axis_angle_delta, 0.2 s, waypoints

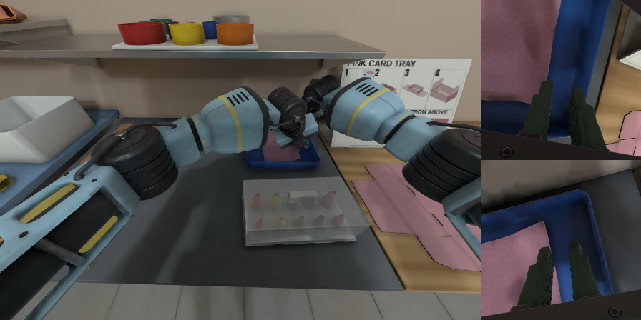R 807 -203 50, 60 5 -80, 1 -100 -5, 18. L 634 -187 58, 35 -47 -81, 3 -86 51, 18. Base. Head 2 44. Camera 215 2 394, 72 2 -70, 3 -100 0

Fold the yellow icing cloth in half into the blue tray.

right position: -0.7 0.1 0.2; rotation: 0.13 0.81 0.57 1.0; gripper: 5.0
left position: -0.2 0.2 0.5; rotation: 0.99 0.13 -0.07 0.7; gripper: 5.8
base: 0.1 0.0 0.0
